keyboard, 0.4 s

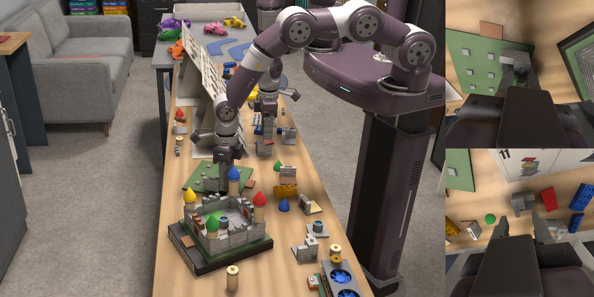R 144 682 1349, 0 100 0, -4 0 100, 48. L 10 717 1116, 1 100 -1, -30 0 -95, 25. Base. Camera 770, 0 48 88, 100 0 0

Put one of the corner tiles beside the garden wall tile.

L> f7 w1 x25
